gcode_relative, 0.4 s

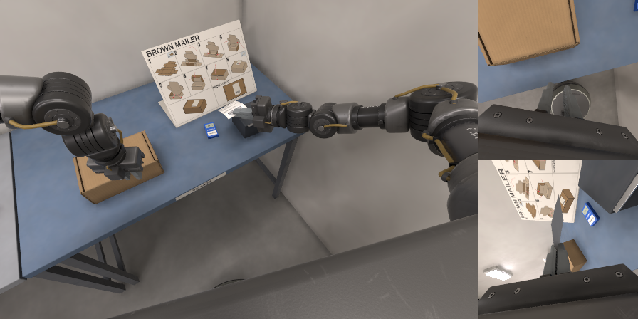R 664 -147 992, 60 74 -30, -19 -24 -95, 0. L 504 192 985, 15 -1 -99, -17 -99 -2, 20. Base. Head -14 55. Camera 120 -16 1530, 55 -14 -82, -24 -97 0

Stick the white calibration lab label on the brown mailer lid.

T1 G91 G1 X-14.8 Y110.6 Z1.0 A0.3 B0.0 C0.5 S4.1
T2 G91 G1 X86.8 Y38.9 Z-6.4 A1.3 B5.7 C-13.9 S9.1
